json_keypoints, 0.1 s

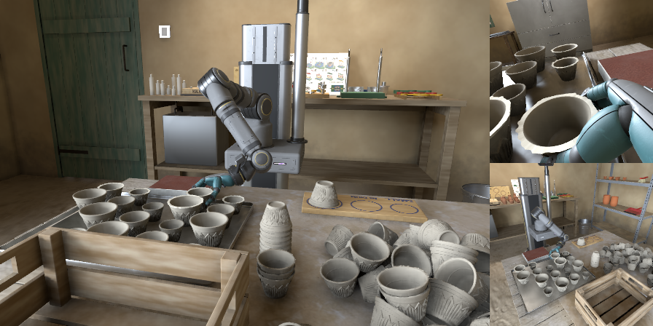R 518 -77 35, 77 -32 -56, -38 -92 0, 49, tips 13 6 105, 18 68 105, 3 66 105. Base. Camera 1384 247 379, -95 -21 -25, -22 98 0
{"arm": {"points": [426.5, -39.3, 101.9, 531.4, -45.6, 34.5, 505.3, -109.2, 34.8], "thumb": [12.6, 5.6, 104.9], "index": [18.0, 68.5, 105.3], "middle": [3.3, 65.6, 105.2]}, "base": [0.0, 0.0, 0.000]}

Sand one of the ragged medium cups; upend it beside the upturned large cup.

{"arm": {"points": [448.9, -55.5, 143.2, 528.1, -51.9, 49.1, 512.5, -103.3, 49.4], "thumb": [13.5, 18.5, 103.9], "index": [17.9, 60.2, 104.2], "middle": [3.4, 59.3, 104.1]}}
